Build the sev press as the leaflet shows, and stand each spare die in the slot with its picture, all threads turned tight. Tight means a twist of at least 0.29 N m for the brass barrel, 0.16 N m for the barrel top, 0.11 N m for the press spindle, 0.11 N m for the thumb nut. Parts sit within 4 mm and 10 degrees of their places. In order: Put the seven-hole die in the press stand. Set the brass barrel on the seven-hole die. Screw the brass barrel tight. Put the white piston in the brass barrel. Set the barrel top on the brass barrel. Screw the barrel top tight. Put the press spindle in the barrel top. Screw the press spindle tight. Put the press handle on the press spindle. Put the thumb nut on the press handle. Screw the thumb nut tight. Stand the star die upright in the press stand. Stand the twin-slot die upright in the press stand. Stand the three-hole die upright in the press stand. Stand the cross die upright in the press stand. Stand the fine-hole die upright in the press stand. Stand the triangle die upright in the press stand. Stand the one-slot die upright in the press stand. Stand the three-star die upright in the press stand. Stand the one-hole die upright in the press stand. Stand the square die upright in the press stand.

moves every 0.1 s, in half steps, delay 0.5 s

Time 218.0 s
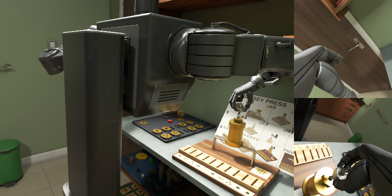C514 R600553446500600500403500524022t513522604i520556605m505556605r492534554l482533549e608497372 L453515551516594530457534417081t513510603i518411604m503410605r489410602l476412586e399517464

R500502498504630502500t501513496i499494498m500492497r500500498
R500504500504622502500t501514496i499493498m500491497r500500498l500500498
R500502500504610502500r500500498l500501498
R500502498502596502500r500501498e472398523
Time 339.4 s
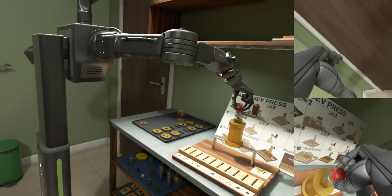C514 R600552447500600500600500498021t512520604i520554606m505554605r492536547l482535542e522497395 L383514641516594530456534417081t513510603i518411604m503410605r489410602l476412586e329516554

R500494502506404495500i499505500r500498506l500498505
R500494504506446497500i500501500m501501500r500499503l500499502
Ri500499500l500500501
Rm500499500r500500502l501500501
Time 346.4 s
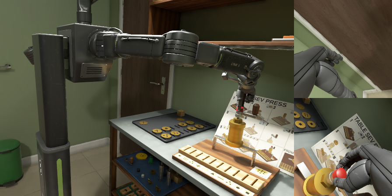C514 R599552447499600498555502583016t513523604i521550605m507553605r492533550l482533545e523498397 L383515641516594530457534417081t513510603i518411604m503410605r489410602l476412586e329517554

Rt503514496i499494498m497491497
R500498496500502500500t499500500i501500500m501500500r500499501
Rt499499500i500501500m501501500
R498498496t499499500i500501500m501501500
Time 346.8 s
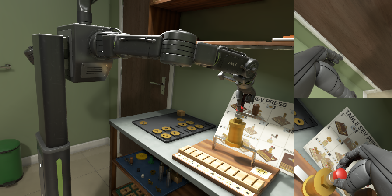C514 R599552447500600500564500576016t511523604i520550605m510553605r491534548l482534543e521498394 L383515641516594530456534417081t513510603i518411604m503410605r489410602l476412586e329517554

R498498496500476500500t499498500i499502500m500501500
R498500496498438500500t499497499i499502499m500502499
R498500496500404500500t500494500i500509500m499508499r500500503l500499502e544496556 Le500502500
R498498500502386500500t501497500i499509500m498507499l500499504
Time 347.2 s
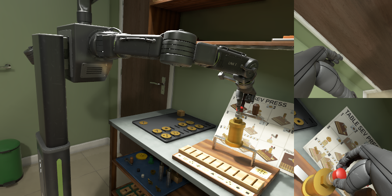C514 R600552447500600500565500576019t512521604i521551605m509554606r492534548l482534543e521498394 L383514641516594530456534417081t513510603i518411604m503410605r489410602l476412586e329517554

R498494502504404500500i499509500m496506500r500499503l500499504
R498494502504440498500t501501500i499502500m496500500r500500502
Rt501501500i500499500r500500502
R498498498500492500500m499498500r500500502l500500501
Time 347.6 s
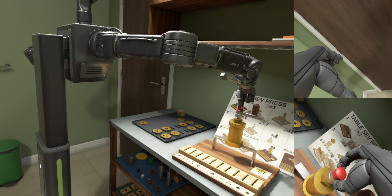C514 R599552446499600498550502587025t511519604i521555605m510558605r492534549l482534543e522498395 L383514641516594530456534417081t513510603i518411604m503410605r489410602l476412586e329517554

Rl500500501
Rm500499500r500500502l500500501
Rl501500501
Rt500502500i500497500m500497500r500501501l501500502
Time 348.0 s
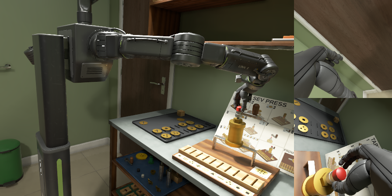C514 R600552447500600500503500600034t512516604i520563605m506564605r492533552l482533547e530498407 L383514641516594530456534417081t513510603i518411604m503410605r489410602l476412586e329517554

Rt500504500i500495500m500495500
hold
Rt500504500i500495500m500495500
Rt500503500i500495500m500495500
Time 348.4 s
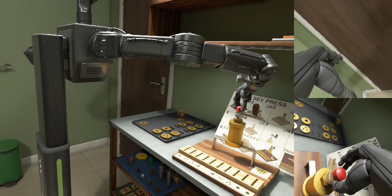C514 R599552447500600500501500600032t512517604i520562605m505562605r492533555l482533549e531498408 L383514641516594530456534417081t513510603i518411604m503410605r489410602l476412586e329517554

R498498500t500503500i500495500m500495500
Rt501500500i500499500m500499500
Rt501513496i499495498m500494497r500500499l500500499
Rt503525491i498490496m500489495r500500497l500500498
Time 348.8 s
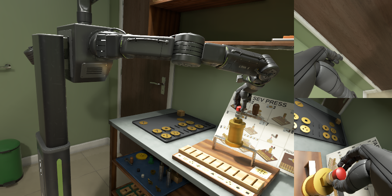C514 R599552447500600500501500600024t512520604i520557605m505557605r492534555l482533550e531498408 L383514641516594530456534417081t513510603i518411604m503410605r489410602l476412586e329517554

Rt503532487i498486495m499486493
R498498498500508498500l501500498
R498498498498542498500i497485494m499485493r500500498l501500498
R498498500498580498500t503525490i497488496m500487495r500500498
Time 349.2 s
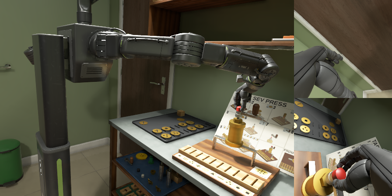C514 R599552447500600500501500600021t513520605i520554605m505555606r492534555l482533550e531498408 L383514641516594530456534417081t513510603i518411604m503410605r489410602l476412586e329517554

R500498500498606500500t502522492i498489497m501489496r500500498l500500498
R500498500502608498500t503525490i498488496m501487495r500500498l500500498
R500498500504578498500t503528488i497486495m500485493r500500498
Rt504530487i497485494m499484493r500500498l500500498
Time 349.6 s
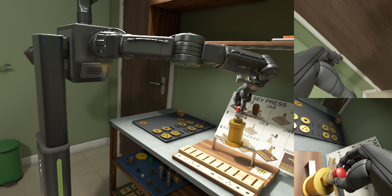C514 R599552447500600500503500600017t512524604i521553605m504554605r492534553l483533548e531498408 L383514641516594530456534417081t513510603i518411604m503410605r489410602l476412586e329517554

Rt504526490i497487496m499486494r500501498l500501498
R502498500500504500500t505522492i498490497m500488495
Rt506525490i498489496m500486494
Rt507529488i497487495m500485493r499501499l500501499
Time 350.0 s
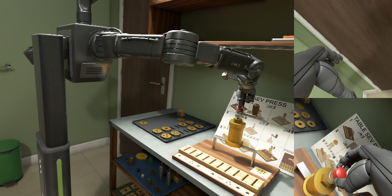C514 R599552447499600498556502583017t512524604i521553605m505554605r492534550l483533545e524497397 L383514641516594530457534417081t513510603i518411604m503410605r489410602l476412586e329517554

hold
Rt503514496i498494498m500493497
Rt499500500i501500500m499500500r501499501l500499501
Rt499499500i501501500m500501500
Rt500499500i500501500m500502500
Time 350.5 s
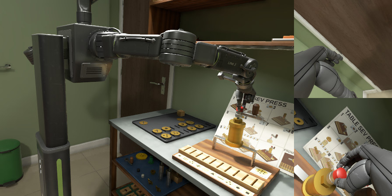C514 R599552447500600500565500576017t510524604i521552605m505554605r492535548l482534543e521498394 L383514641516594530456534417081t513510603i518411604m503410605r489410602l476412586e329517554

R498500498500476500500t500499500i500502500m500502500
R498500498498438502500t500498500i500503500m500504500
R498500498500404502500t501495500i500508500m500505500r499500503l500500501
R498498500502386500500t501496500i499507500r499499503l501499504e558500581
R498496502504404500500t502498500i499504500r500499503
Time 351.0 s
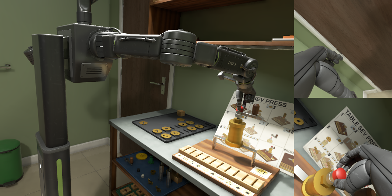C514 R600552447500600499565500576020t510521604i521554605m505555605r492534548l482534543e521497394 L383514641516594530456534417081t513510603i518411604m503410605r489410602l476412586e329517554

R498496502504440498500r500500504l500500502
Rl500500501
Rr500501503l500500501
Rr500500502
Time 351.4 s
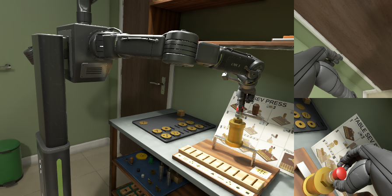C514 R599552446499600498542502591027t511519604i521558605m505559605r492534549l482533544e525498398 L383514641516594530456534417081t513510603i518411604m503410605r489410602l476412586e329517554

R498498498l500500502
hold
hold
R500500498
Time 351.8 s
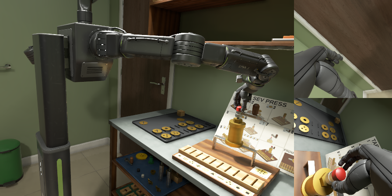C514 R600552447500600500501500600032t512517604i520562605m505561605r492534554l482533547e531498408 L383515641516594530456534417081t513510603i518411604m503410605r489410602l476412586e329516554

R500500498
R500500498
hold
hold
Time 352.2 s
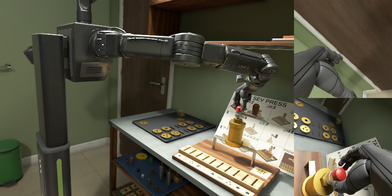C514 R599552447500600500501500600032t512517604i520562605m505561605r492534556l482533549e531498408 L383514641516594530456534417081t513510603i518411604m503410605r489410602l476412586e329516554

Rt500501500i500499500
Rt500505500i500495500m501495500
Ri500495500
Rt500505500i500495500m500495500
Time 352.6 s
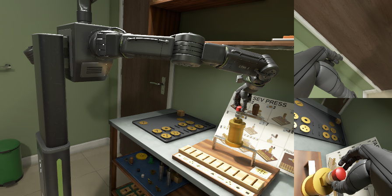C514 R600552447500600500501500600032t512517604i520562605m505561605r492534556l482533550e531498408 L383514641516594530456534417081t513510603i518411604m503410605r489410602l476412586e329516554

Rt500504500i500495500m500495500
Rt500499500i500495500m500495500
Ri500494500m500495500
Rt501508498i499497499m500497499
Rt502522493i499492497m499493496r500500498l500501498
Rt504532487i498487494m499488493l501500498
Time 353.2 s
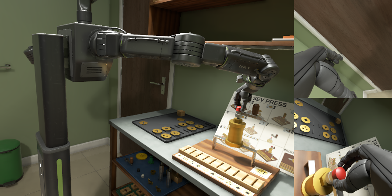C514 R600552447500600500501500600023t512521605i520557605m506556605r492534556l482533550e531498409 L383514641516594530456534417081t513510603i518411604m503410605r489410602l476412586e329516554

Rt504533486i498485494m499487493r500500497l501500498
R498498500498524500500i497484494m500486494l501500498
R498498500498562500500m500486493r500500498
R496498498498596500500r500500498l500500498
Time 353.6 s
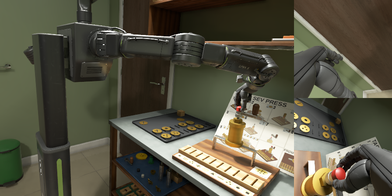C514 R600552447500600500501500600020t512520605i520553606m505552606r492534556l482533550e531498409 L383515641516594530456534417081t513510603i518411604m503410605r489410602l476412586e329516554

R496498496500614498500t506531486r500500498l500500498
R496496498502594498500
R498496500504558498500t511530487m498484493r500500498l500501498
Rt513530487i498486495m497483492r500500498
